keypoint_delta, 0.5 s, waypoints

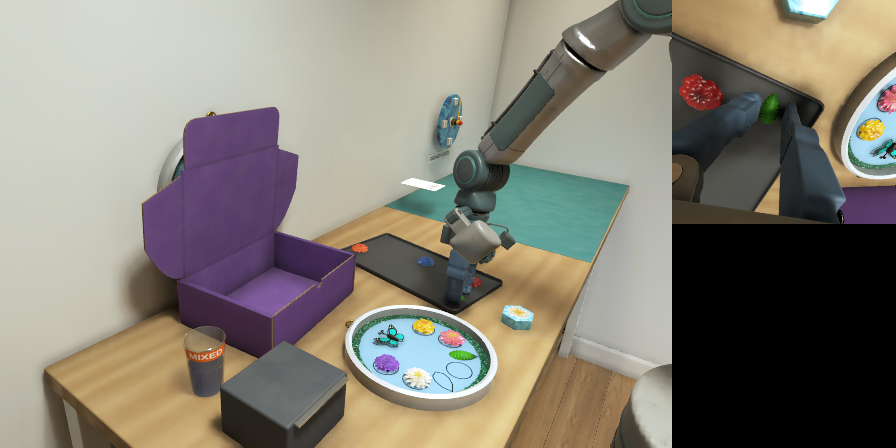R 257 456 798, -8 99 -10, -60 -13 -79, 30. Base. Camera 1292, 2 37 93, 100 -5 0

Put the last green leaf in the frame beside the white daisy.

R507500509485498479498496497 B500500500
